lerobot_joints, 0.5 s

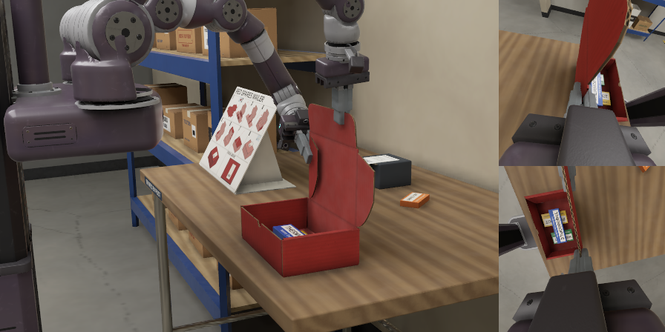R joints -13 31 26 77 14 40 -88, 524 -42 294, 8 18 -98, 100 1 9, 2. L joints 13 76 4 68 -122 -72 35, 525 110 183, -7 -85 -52, -100 6 5, 7. Torso joints 856. Base. Camera -56 -1198 494, 30 93 -23, 95 -32 -3
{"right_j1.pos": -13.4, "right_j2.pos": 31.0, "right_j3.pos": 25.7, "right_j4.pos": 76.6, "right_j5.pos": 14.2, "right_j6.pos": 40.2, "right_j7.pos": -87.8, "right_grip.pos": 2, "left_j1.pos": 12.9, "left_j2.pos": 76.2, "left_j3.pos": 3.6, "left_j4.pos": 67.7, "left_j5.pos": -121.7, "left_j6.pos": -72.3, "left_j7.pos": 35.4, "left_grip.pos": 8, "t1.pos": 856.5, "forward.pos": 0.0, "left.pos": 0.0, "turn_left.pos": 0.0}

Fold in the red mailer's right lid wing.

{"right_j1.pos": -10.5, "right_j2.pos": 30.3, "right_j3.pos": 26.3, "right_j4.pos": 77.3, "right_j5.pos": 14.4, "right_j6.pos": 39.6, "right_j7.pos": -91.0, "right_grip.pos": 28, "left_j1.pos": 12.8, "left_j2.pos": 76.4, "left_j3.pos": 3.5, "left_j4.pos": 67.5, "left_j5.pos": -122.1, "left_j6.pos": -72.7, "left_j7.pos": 35.6, "left_grip.pos": 5, "t1.pos": 856.5, "forward.pos": -0.1, "left.pos": -0.2, "turn_left.pos": 0.0}
